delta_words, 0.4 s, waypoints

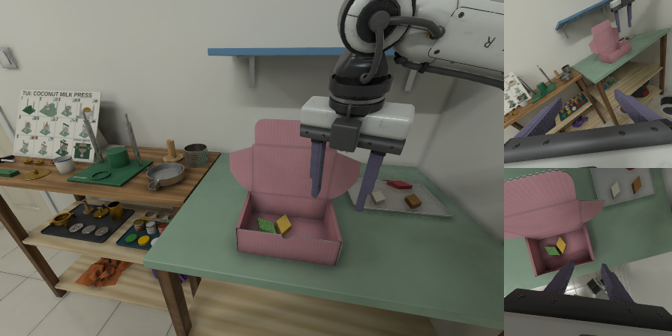R 152 217 306, 12 98 17, 84 0 -54, 64. L -431 243 37, 46 33 83, 79 28 -55, 128. Base. Head -17 28. Camera 397, 0 47 88, 100 0 0

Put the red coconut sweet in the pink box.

R right 128 up 4 away 69 tipaway 4 ccw 1 tipright 5 L right 0 tipaway 0 B500500500
